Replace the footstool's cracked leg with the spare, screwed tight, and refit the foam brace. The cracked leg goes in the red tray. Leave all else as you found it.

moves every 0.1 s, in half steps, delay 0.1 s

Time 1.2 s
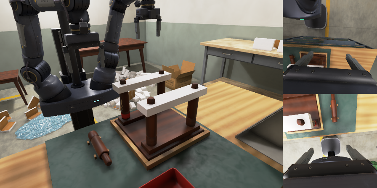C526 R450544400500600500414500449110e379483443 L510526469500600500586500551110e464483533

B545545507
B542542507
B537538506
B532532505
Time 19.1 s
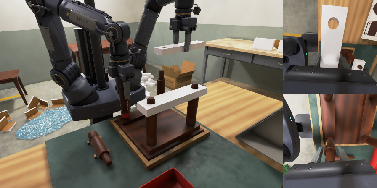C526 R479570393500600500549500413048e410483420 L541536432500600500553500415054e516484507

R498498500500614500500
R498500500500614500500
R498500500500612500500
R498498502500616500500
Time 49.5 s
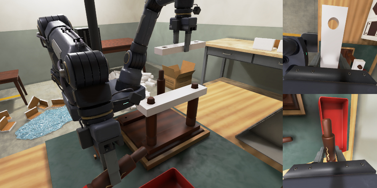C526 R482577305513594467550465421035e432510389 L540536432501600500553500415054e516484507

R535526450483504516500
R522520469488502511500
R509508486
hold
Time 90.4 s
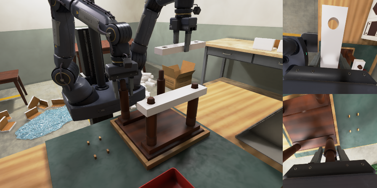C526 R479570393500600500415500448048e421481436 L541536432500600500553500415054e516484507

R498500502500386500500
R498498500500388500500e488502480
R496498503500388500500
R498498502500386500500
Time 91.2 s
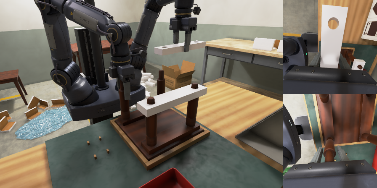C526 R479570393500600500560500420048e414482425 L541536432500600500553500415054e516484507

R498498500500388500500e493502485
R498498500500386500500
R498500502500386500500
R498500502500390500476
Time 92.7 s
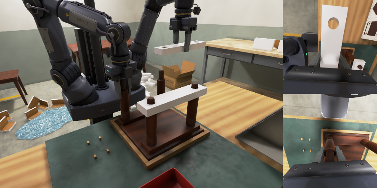C526 R479570393500600500575500566035e409484417 L540536432500600500553500415054e516483507

R498502502500554500500e509498513
R498502502500584500500
R498502502500602500500
R498502502502614500500
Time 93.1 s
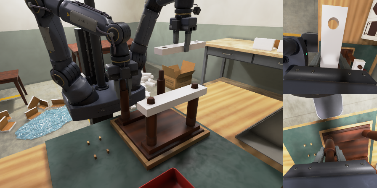C526 R479570393500600500593500536035e410484419 L540536432500600500553500415054e516484507

R498502502502614500500
R498502502500614500500e515494522
R498502502500614500500
R498500502500616500500
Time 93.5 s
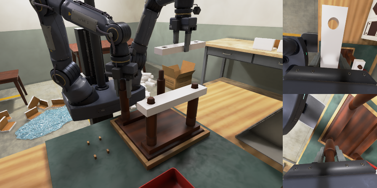C526 R479570393500600500590500456035e413483423 L540536432500600500553500415054e516484507

R498500502500616500500
R500500502500616500500
R500500502500612500500e517496525
R500500502500612500500
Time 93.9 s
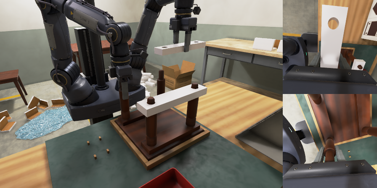C526 R479570393500600500527500404035e415482427 L540536432500600500553500415054e516484507

R500500500500612500500
R500500500500616500500
R500500500500614500500
R500500500500616500500e523500532
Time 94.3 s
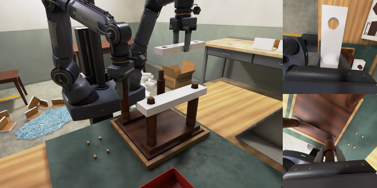C526 R479570393500600500448500415035e418481432 L540536432500600500553500415054e516484506

R500500500500610500500
R500500500500592500500
R498500500500574500500
R498500500500564500500
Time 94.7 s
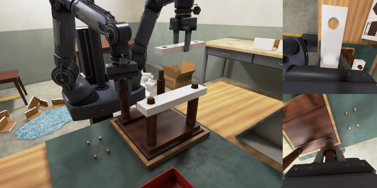C526 R479570393500600500403500477035e422481438 L541536432500600500553500415054e516484506

R498500500500562500500
R498500500500558500500
R498500500500554500500
R498500500500552500500e521504522
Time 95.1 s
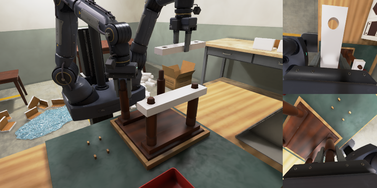C526 R479570393500600500402500522035e425482441 L541536432500600500553500415054e516484506

R498500500500552500500
R498500500500552500500
R498500500500552500500
R498500500500542500500
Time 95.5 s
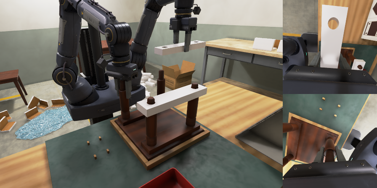C526 R479570393500600500417500556035e428482445 L541536432500600500553500415054e516483507

R498498500500492500500
hold
hold
hold
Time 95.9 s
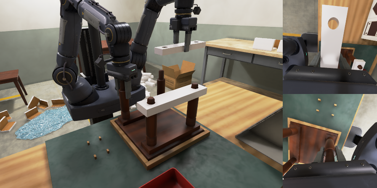C526 R479570393500600500420500561035e429482446 L541536432500600500553500415054e516484507

hold
R498498500500518500500
R498498500500540500500
R498498500500554500500
R498498500500552500500
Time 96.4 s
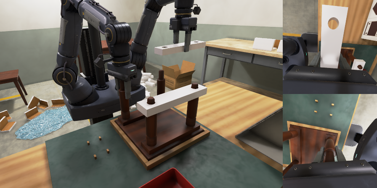C526 R479570393500600500429500570036e430483447 L541536432500600500553500415054e516484507

R498498502500534500500
R498500502500514500500
hold
hold
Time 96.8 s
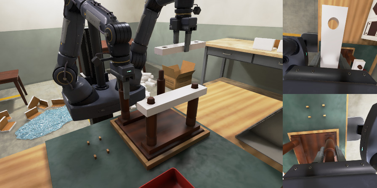C526 R479570393500600500446500584035e432483449 L541536432500600500553500415054e516483507

R498500500500504500527
hold
hold
hold
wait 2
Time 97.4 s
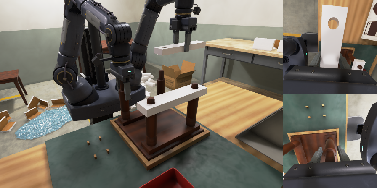C526 R479571393500600500447500585058e432483449 L541536432500600500553500415054e516484507

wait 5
R496498501
hold
hold
hold
R496486501
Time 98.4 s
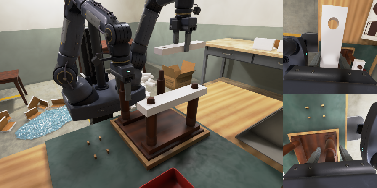C526 R479570393500600500448500585062e432483449 L541536432500600500553500415054e516483507

R496472501
R498446502
R498424502
R494408499500498500500e476492505
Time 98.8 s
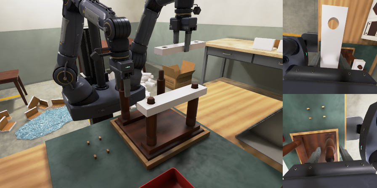C526 R479565393500600500448500585062e429483449 L541536432500600500553500415054e516483507

R485406495500494500528e475492499 L496498501
R458422482500480500500 L489500494
R428448466500466500500 L475502489
R409466455500458500500 L456504474
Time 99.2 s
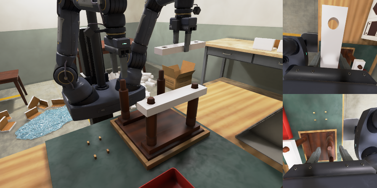C526 R475546392500600500442500582062e422480449 L540536432500600500553500415054e516483506

R405474454500454500500 L439506463
R405478454500454502500 L428508456
R407478456500454502500 L423510454
R416480460500458500500 L421510455
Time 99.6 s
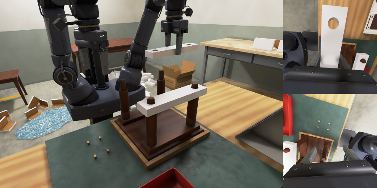C526 R456540382501600500419500559090e405478442 L529537425501600500553500415054e517484502

R423482463498462500500 L419510453
R444486475498474502500 L421508453500500500500
R464490485500484502500 L423510453
R485496495500492500500 L430516457
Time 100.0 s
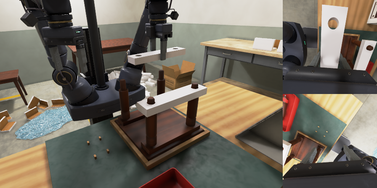C526 R441537374500600500407500536090e394479437 L512540414501600501553500415054e517484492

R494498499 L437524464
L456532476
L475538487
L489536496
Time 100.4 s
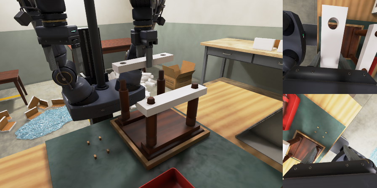C526 R439536373501600500405500532090e392479436 L499545406501600501553500415054e515485483

L496528499
L500514502500500500500
hold
hold
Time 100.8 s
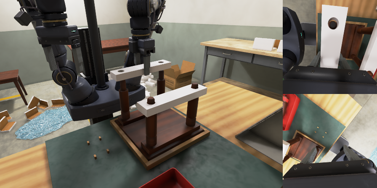C526 R439536373500600500405500532090e392479436 L498551405501600501553500415054e515486481

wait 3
R501498504
R503498505 L500498502
hold
hold
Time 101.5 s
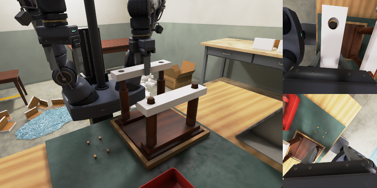C526 R439536373500600500405500532090e392479436 L498551405501600501553500415054e515486481

hold
L500504502
L500510502
L500516502
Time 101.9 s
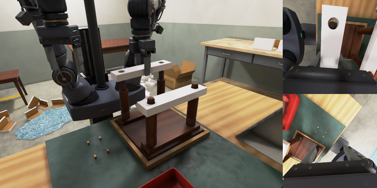C526 R439536373500600500405500532090e392479436 L498551405501600501553500415054e515486481

L498518502
L499518504
L498520502
L500526502
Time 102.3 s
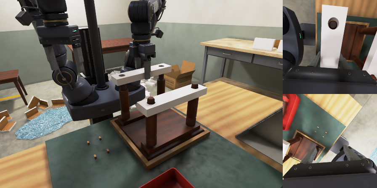C526 R439536373500600500405500532090e392479436 L498555405501600501553500415054e516486481

L500532502
L498532502
L498526502
L498514502
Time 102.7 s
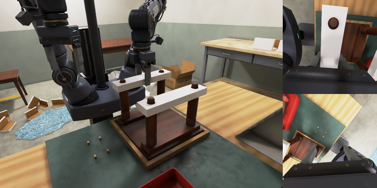C526 R439536373500600500405500532090e392479436 L498562405501600501553500415054e516487480

hold
L498502502500500502507
hold
hold
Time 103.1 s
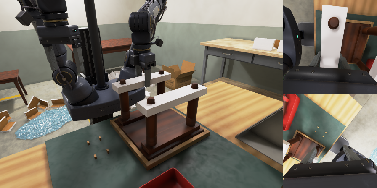C526 R439536373500600500405500532090e392479436 L498563405500600501553500415054e516487479

hold
hold
L500498502500500500500
hold
hold
R498498502
L498500502500500500526
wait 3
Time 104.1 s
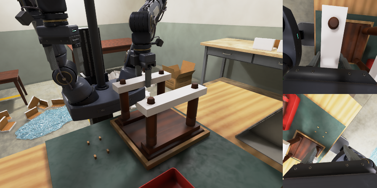C526 R439536373500600500405500532090e392479436 L498563405500600501553501415065e516487479

hold
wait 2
L498490502
L498480502
L498460502
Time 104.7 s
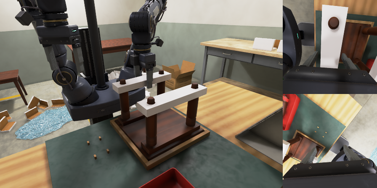C526 R439536373500600500405500532090e392479436 L498563405500600501553501415080e516487479

L498442502500500500530
L496428509
L489426518
L482426530
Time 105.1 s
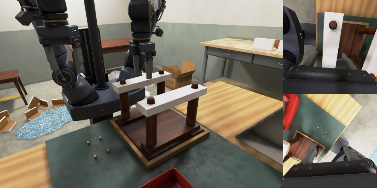C526 R439536373500600500405500532090e392479436 L498552406500600501553501415080e515486482

L475432538
L479448535
L487466525
L493482514
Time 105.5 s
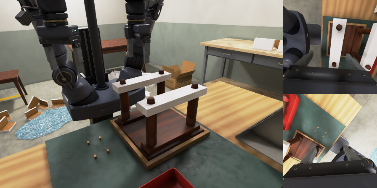C526 R439536373500600500405500532090e392479436 L494538412500600501553500415110e513484488

hold
hold
hold
hold
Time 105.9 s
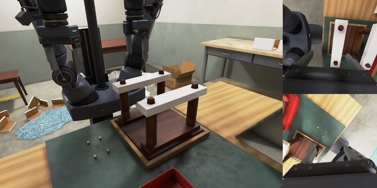C526 R439536373500600500405500532090e393479436 L493536414500600501553501415110e513483489

hold
hold
hold
hold
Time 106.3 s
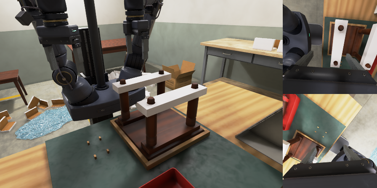C526 R439536373500600500405500532090e393479436 L493536414500600501553501415110e513483489

hold
hold
hold
hold
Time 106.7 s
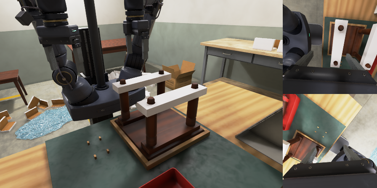C526 R439536373500600500405500532090e392479436 L493536414500600501553501415110e513483489

done
